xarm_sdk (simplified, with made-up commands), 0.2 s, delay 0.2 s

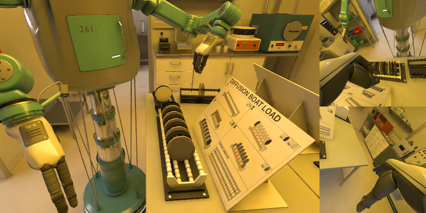R 487 -274 212, 0 0 -100, 100 0 0, 96, tips 15 -12 123, 21 106 124, 4 106 125. L 351 320 298, -16 13 -98, -5 99 14, 7, tips 15 -36 124, 21 -58 126, 4 -58 125. Base. Camera 787 -267 517, -66 56 -50, 64 77 1
right.set_servo_cartesian([486.8, -274.4, 212.5, -180.0, 0.0, 90.0])
right.set_gripper_position(850)
right.move_thumb(15.0, -12.0, 123.1)
right.move_index(21.2, 105.6, 124.3)
right.move_middle(4.0, 106.3, 125.3)
left.set_servo_cartesian([351.3, 319.7, 297.6, 171.9, -8.9, -175.7])
left.set_gripper_position(65)
left.move_thumb(15.2, -35.7, 124.3)
left.move_index(21.2, -58.0, 125.8)
left.move_middle(3.9, -58.0, 125.0)
base.move(0.0, 0.0, 0.0)

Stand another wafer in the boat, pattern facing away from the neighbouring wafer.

right.set_servo_cartesian([486.9, -274.4, 212.5, -180.0, 0.0, 90.0])
left.set_servo_cartesian([299.9, 404.8, 272.1, 171.9, -12.4, -192.5])
left.move_thumb(15.3, -36.1, 124.3)
left.move_index(21.2, -57.3, 125.3)
left.move_middle(3.9, -57.6, 124.9)
base.move(-0.1, 0.1, 0.0)
